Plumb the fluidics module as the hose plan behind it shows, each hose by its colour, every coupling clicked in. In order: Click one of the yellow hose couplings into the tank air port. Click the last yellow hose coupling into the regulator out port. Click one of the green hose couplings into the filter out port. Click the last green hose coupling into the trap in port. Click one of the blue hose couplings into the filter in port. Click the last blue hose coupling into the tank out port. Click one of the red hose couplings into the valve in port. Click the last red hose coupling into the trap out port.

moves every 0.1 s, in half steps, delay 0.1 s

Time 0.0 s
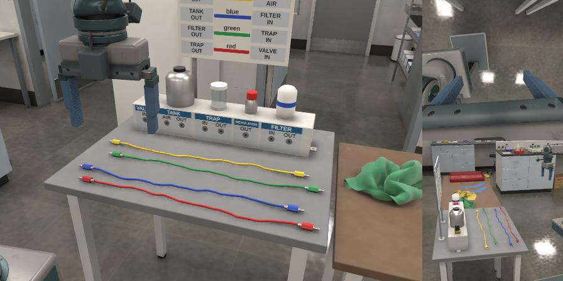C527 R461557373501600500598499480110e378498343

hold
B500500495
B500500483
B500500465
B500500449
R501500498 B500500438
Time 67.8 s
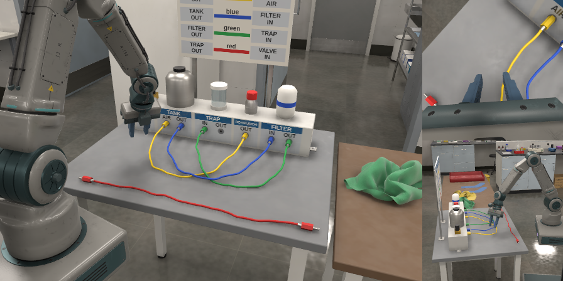C527 R441627509479590537587499550036e427507437

R451502444499464502500
R449508442500462500500
R448510441500462500500e489492485
R445514441499464502500e488496489
R445520441499464502500
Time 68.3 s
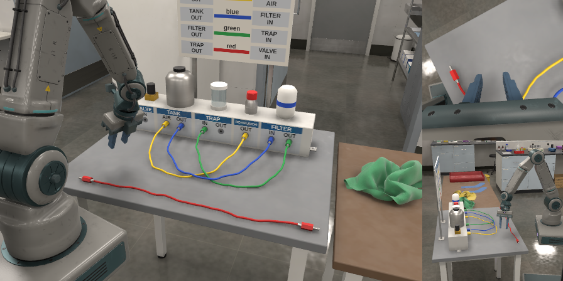C527 R427629494468590528564499577036e425504431

R446526440500466500500
R447532443500468500500
R454532452498472499500
R467526465497480500500
R482514479500490500500
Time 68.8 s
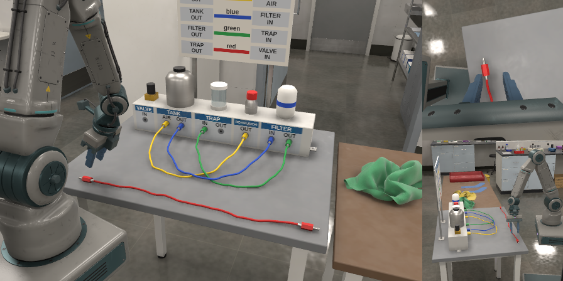C527 R412636479461591516538500592036e425504432

R492506491500496500500
hold
hold
hold
R496512502
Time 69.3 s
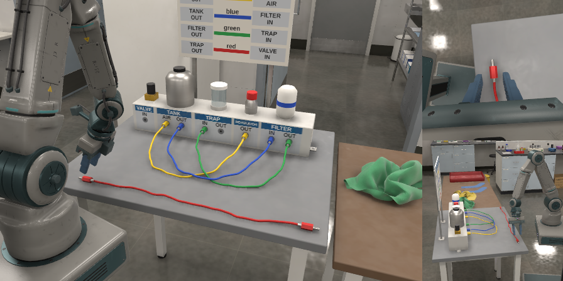C527 R410638476460591514533500594036e425505433

R493526505
R492538506500498500500
R490544505
R493538502
R496526502
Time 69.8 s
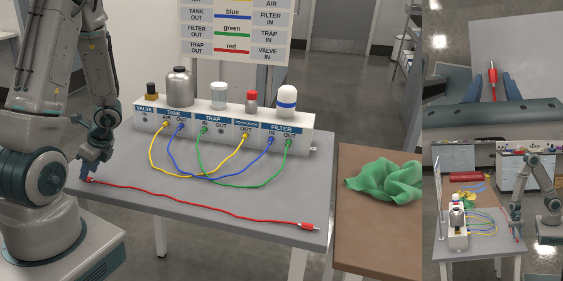C527 R408646477460591514533500595036e430509441

R497514500
hold
hold
R501498498500500500464
hold
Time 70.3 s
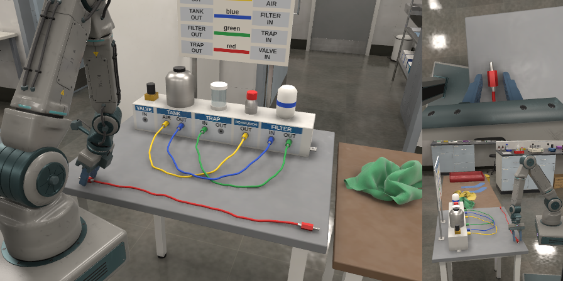C527 R407650477460591514533500595036e432512444

R500500500
hold
hold
hold
R502482507500506500500
R504464514500512500500
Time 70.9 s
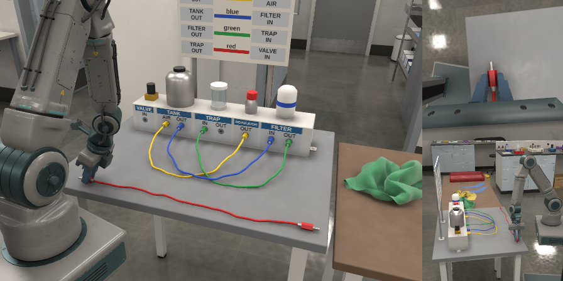C527 R407649477460591514533500594016e432512444

R504450517500520500500
R507444522500528500500
R511448530500534500500
R514462542500536500500
R517476550500536500500
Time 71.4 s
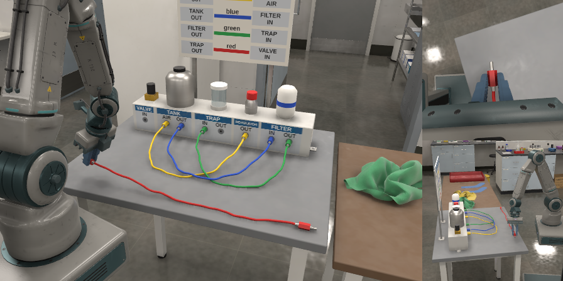C527 R409636484465591523555500584016e424504432

R519486554500536500500
R521492555500536500500
R522498559501536498500e490508523
R523502562501536498500
R523504562500538500500
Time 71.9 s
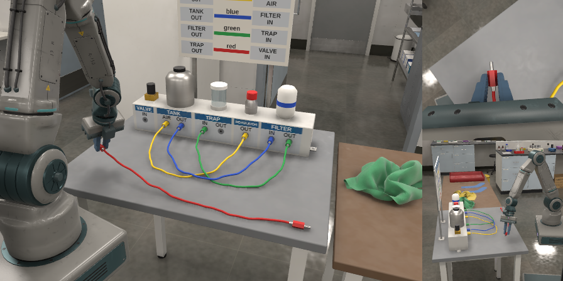C527 R415633499474591534580500560016e422505434

R524504564500538500500
R524504564501536498500
R524502564501536498500
R524502561500536500500
R524502561500536500500
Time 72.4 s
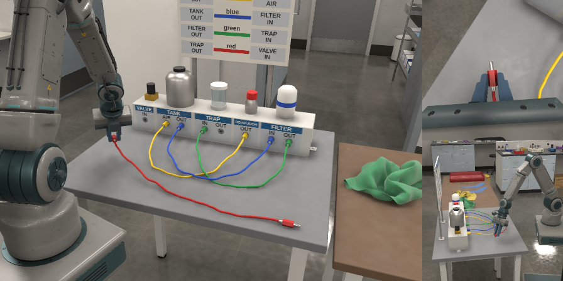C527 R421634516487591540596500529016e418509443

R524504564501536498500
R524504564501536498500
R524504564501538498500
R526506565500538500500
R527508566500536500500
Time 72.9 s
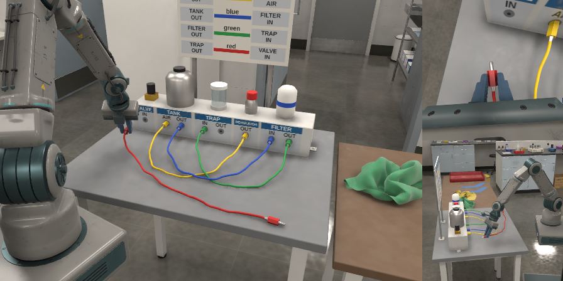C527 R428635534502591542600500496016e407516453

R529510568501534498500e435556550
R526512565501532498500
R517510550501524498500
R514508533500516500500
R508502515
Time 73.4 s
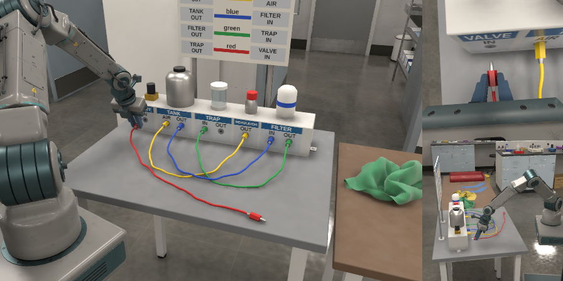C527 R434638550514591540595500469016e392530466

hold
R501500498
hold
hold
R500500500
R500500503
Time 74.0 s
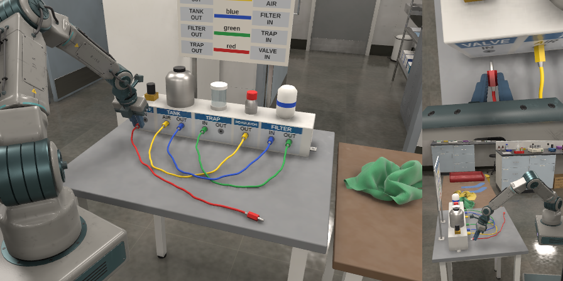C527 R435639551514591540594500467016e391532467

R502500510501500498500
R504500517
R505500518
R505498515502500501500
R505498515
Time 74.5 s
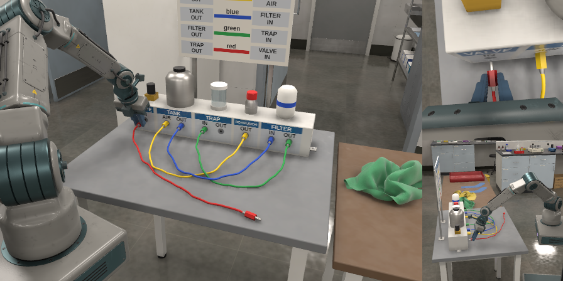C527 R436639554514590540594500467016e391534469

R505498518
R505500518
R507500519
R510500522
R508500521
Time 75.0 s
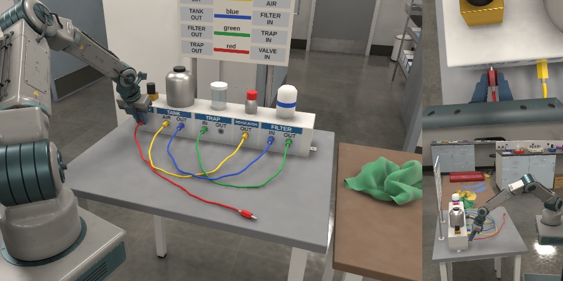C527 R437639558514591540594500467016e392537472

R509500524
R509500524
R508500515
R506500511
R502500501
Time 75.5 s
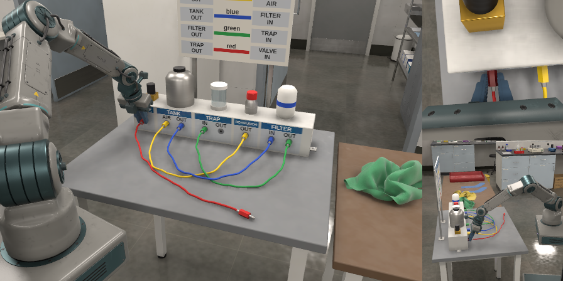C527 R437639559513591539594500467016e392539473

R501500496
hold
hold
R501500498498502499520
hold
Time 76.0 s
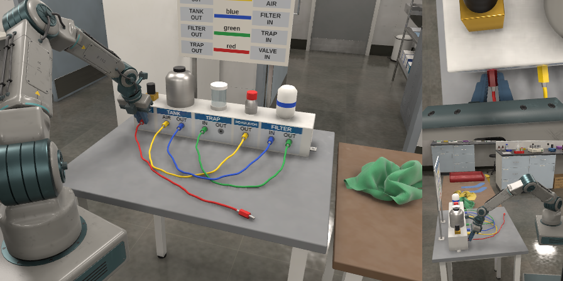C527 R437639559514590541594500467016e393537472

hold
R500496500
R499484492500504500500
R500468479502510501500
R513458455500520500500e470472468
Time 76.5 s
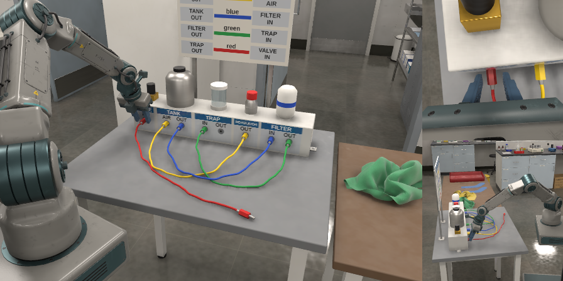C527 R437637558515590540593500465036e391537471

R527456436500530500500e462470461
R537466424500536500500
R549478420500538500500
R556488418498540499500
R557496417498540499500
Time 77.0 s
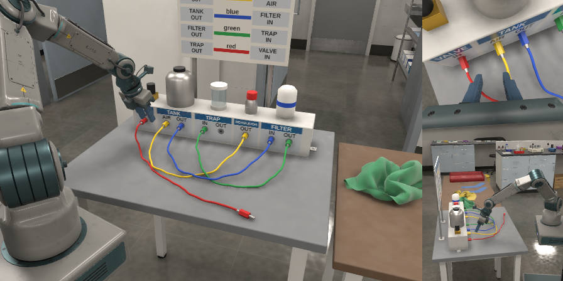C527 R448628537527590533576500435036e383528461

R557498420500538500500
R558498418500538500500e488500495
R558500418498540499500
R556500418498538499500
R558500418500538500500
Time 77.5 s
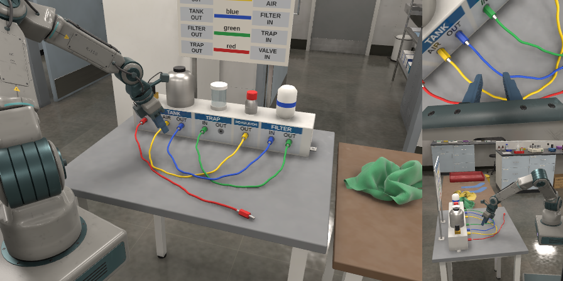C527 R462627517537590522551500414036e381527459

R560500417500540500500
R557500417497540500500
R556500418497538500500e505516518
R557500417500538500500e510516519
R557500417500538500500
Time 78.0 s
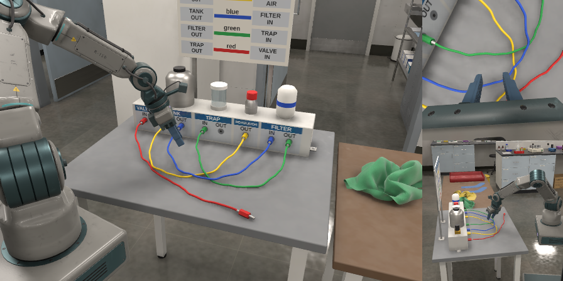C527 R478627495542591507518500402036e383529461

R557502417500538500500
R557502417498538499500
R558504415498538499500
R560508414500538500500
R564514412500538500500e560524531
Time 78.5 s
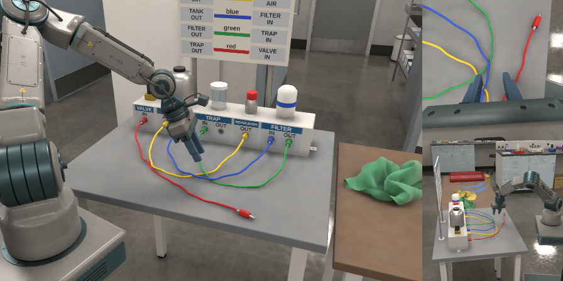C527 R494628472542590492481500402036e391532467

R565518411500538500500e569530534
R564520412500536500500
R565524414500534500500
R564528418500532500500
R558526428500528500500
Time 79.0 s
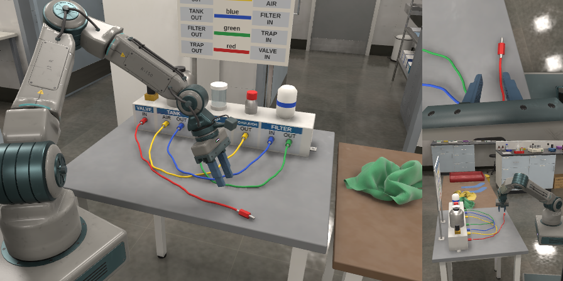C527 R511634448536591479449500414036e411538474

R543522445498520499500
R529514464498514499500e540524509
R513506482e519516506
R504500495500502500500
hold
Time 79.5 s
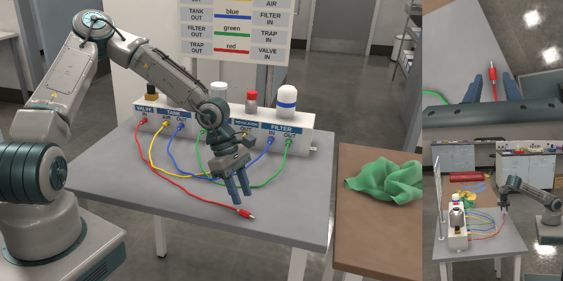C527 R520638437533591473438500422036e426544477

hold
R503514500500498500500
R505528497500496500500
R507538495500494500500
R505544494
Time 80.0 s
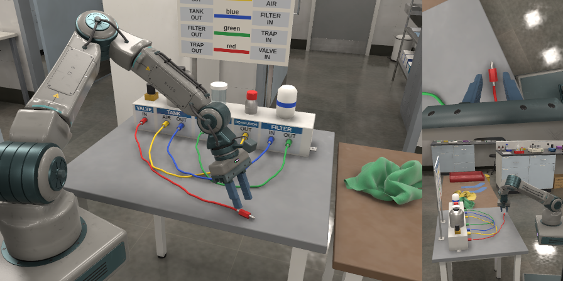C527 R521643437534591474440500420036e430545476

R505538494500498500500
R504528495
R501514498
hold
hold
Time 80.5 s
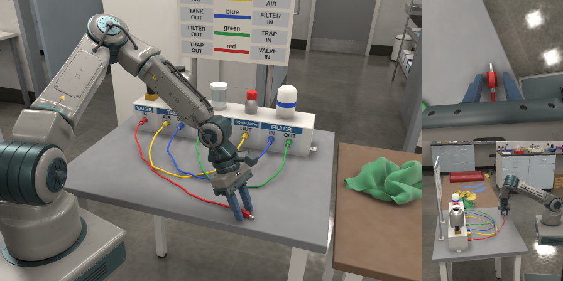C527 R522650436534591475440500420036e434546476

R500498500500500500464
hold
R500500500
hold
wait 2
R499484502500494500500
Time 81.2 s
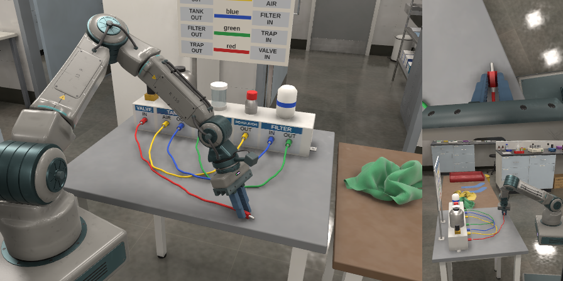C527 R522650436534591475440500420016e434546476

R498464506500488500500
R492448515500478500500e473454479
R489444525500470500500e466446473
R490450536500466500500
R489462543500466500500
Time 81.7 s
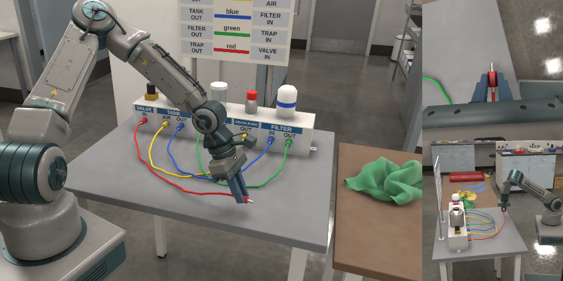C527 R520638440538591482456500410016e429537472

R489474549500464500500
R488484556500464500500
R490492560500464500500
R490498563500462500500
R487502563502462501500
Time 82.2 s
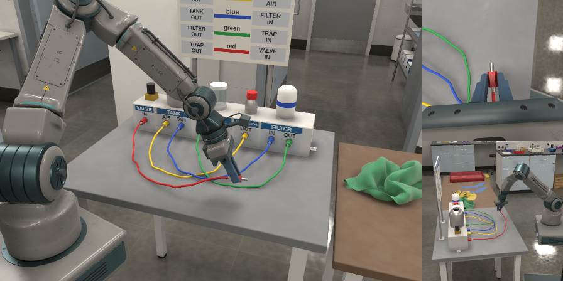C527 R517633455542590495489500401016e424526463

R487502563502464501500
R489502565500464500500e506488484
R487502566500464500500
R486502565502464501500
R487502563502464501500
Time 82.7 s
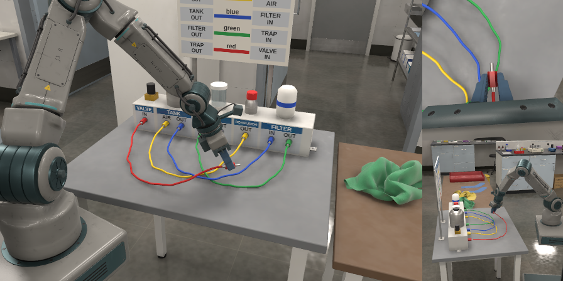C527 R513634472541591510523500403016e425521458

R487502563500462500500
R486504565500462500500
R486502565502464501500
R487502563502464501500
R486502565500464500500
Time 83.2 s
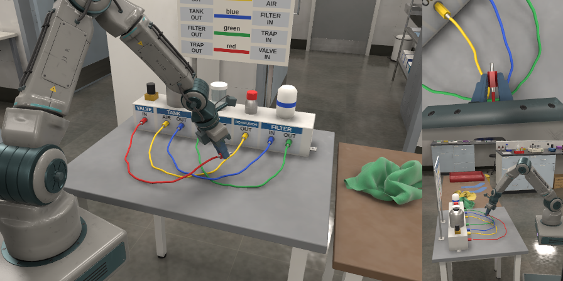C527 R510634490535591523555500417016e431519454

R486504565500464500500
R486506565502462501500e517512507
R487506566502462501500e518514510
R489506567500464500500
R492506570500464500500
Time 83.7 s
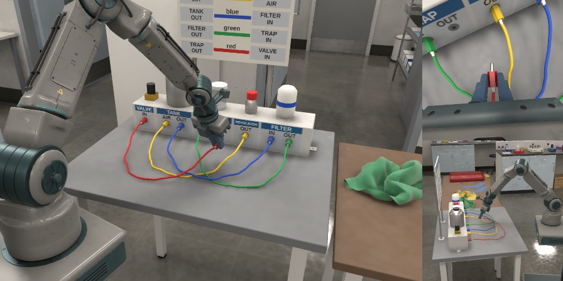C527 R506636507525591534580500441016e436521456

R495510570502466501500
R499512568502470501500
R499510552500476500500
R501508535501484498500
R501502517
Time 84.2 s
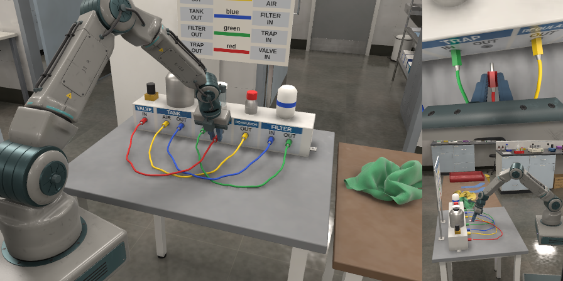C527 R505638524515591539594500465016e441529461

R500500506500498500500
hold
hold
R502498507
R505498515
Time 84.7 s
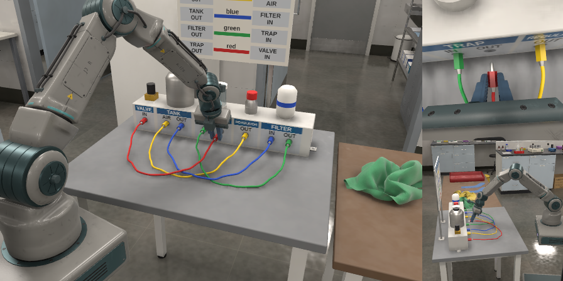C527 R506639526514591540594500466016e442530462

R505498518
R505500518
R507500517
R507500517
R507498517
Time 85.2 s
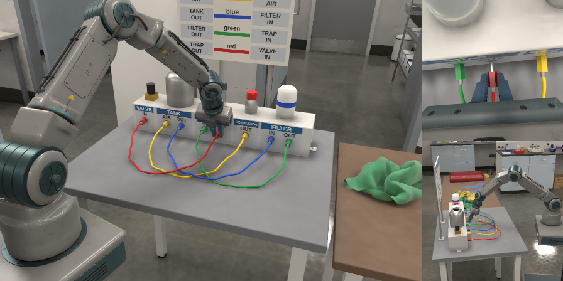C527 R507638530514591539594500466016e442533464

R507498517
R508498521
R509498524
R508498521
R510498522
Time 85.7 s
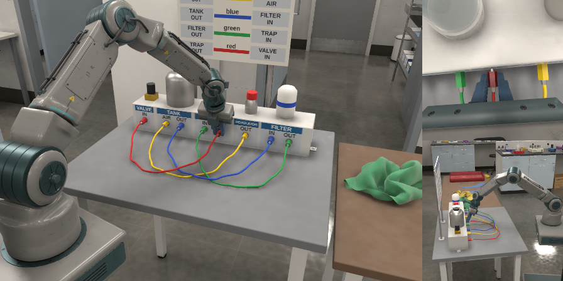C527 R508638533513591538594500467016e442536467

R508500521
R505498512
R502498504
R500498497
R498498496
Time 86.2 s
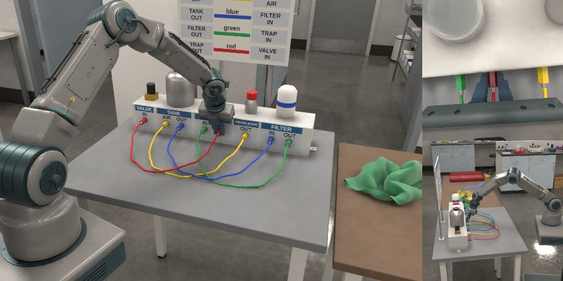C527 R509638535514591539594500467016e442537467

R498498496
hold
hold
R500498497500500500520
R501498498
hold
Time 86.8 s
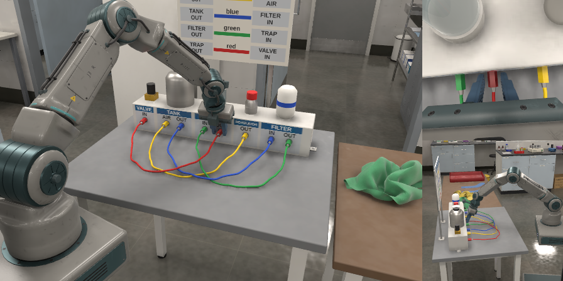C527 R509638534514591539594500466036e442536466

R500498500
R498484493
R493466486e484478488
R488442474e474460478
R485426463e471446464
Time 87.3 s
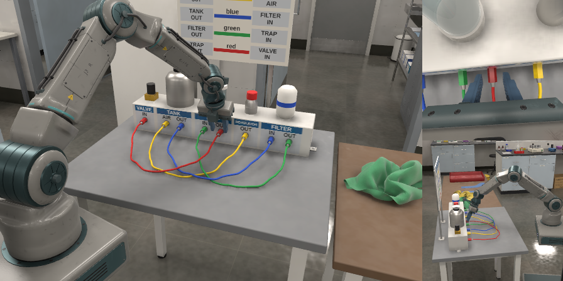C527 R508633532514591540594500466036e441533465

R483418450e470438452
R481420443e468440445
R479424445e468444445
R480432447e471452448
R486448458499500502500e477464459
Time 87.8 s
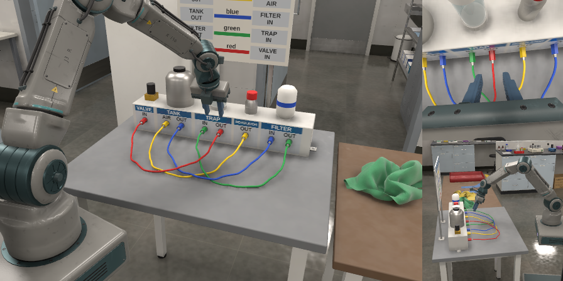C527 R503612518515591540594500466036e432517452

R490466472
R496484489
hold
hold
hold
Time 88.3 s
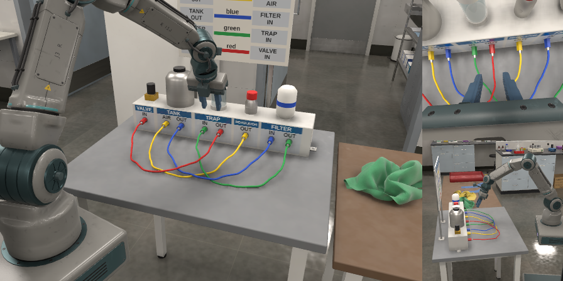C527 R501606513514591539594500466036e429512445

hold
hold
hold
R498500499
hold
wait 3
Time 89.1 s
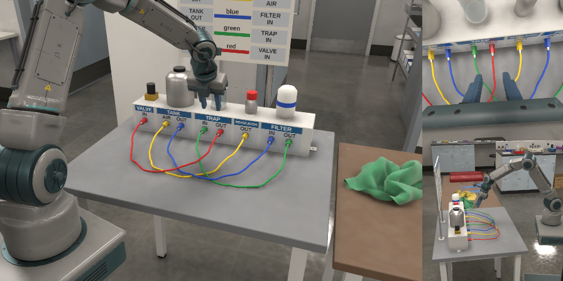C527 R501606513514591539594500466036e429512445

hold
hold
hold
hold
hold
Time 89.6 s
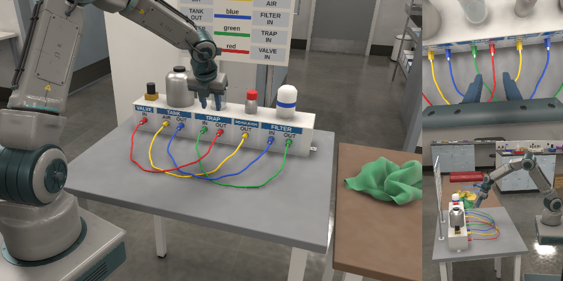C527 R501606513514591539594500466036e429512445

done
